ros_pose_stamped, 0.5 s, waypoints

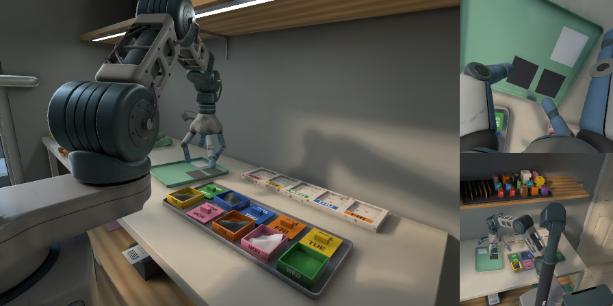R 622 254 841, 1 0 -100, 86 -51 1, 70, tips 0 -62 158, 124 0 138, 0 27 158, -125 0 137. Base. Camera 94 -367 1102, 69 66 -28, 70 -71 5
pose: {position: {x: 0.6217, y: 0.2537, z: 0.8408}, orientation: {x: 0.869, y: 0.494, z: 0.005, w: 0.001}}
gripper: {position: 0.0697}
thumb: {thumb_x: 0.0000, thumb_y: -0.0617, thumb_z: 0.1576}
index: {index_x: 0.1243, index_y: 0.0000, index_z: 0.1379}
middle: {middle_x: 0.0000, middle_y: 0.0270, middle_z: 0.1575}
ring: {ring_x: -0.1248, ring_y: 0.0000, ring_z: 0.1374}
base: {forward: 0.0000, left: 0.0000, turn_left: 0.000}

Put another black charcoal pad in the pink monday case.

pose: {position: {x: 0.5703, y: 0.2508, z: 0.8435}, orientation: {x: 0.967, y: 0.255, z: 0.000, w: -0.001}}
gripper: {position: 0.0476}
thumb: {thumb_x: 0.0000, thumb_y: -0.0385, thumb_z: 0.1576}
index: {index_x: 0.1242, index_y: 0.0000, index_z: 0.1380}
middle: {middle_x: 0.0000, middle_y: 0.0268, middle_z: 0.1576}
ring: {ring_x: -0.1244, ring_y: 0.0000, ring_z: 0.1378}
